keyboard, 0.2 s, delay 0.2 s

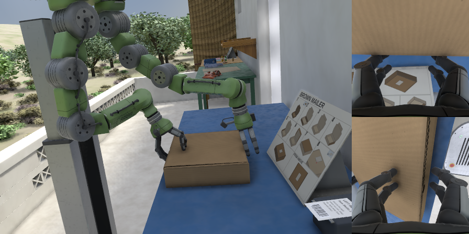R -53 464 1170, 43 90 -5, -89 44 10, 72, tips 18 -35 146, 18 53 146, -18 53 146, -18 -37 147. L 251 476 1154, 21 98 -2, 11 0 99, 88, tips 18 52 147, 18 -52 147, -18 -52 146, -18 52 147. Base. Camera 544, -3 26 96, 99 12 0

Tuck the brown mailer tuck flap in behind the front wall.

R> a1 f1 x1 L> x1 index 0 0 -1
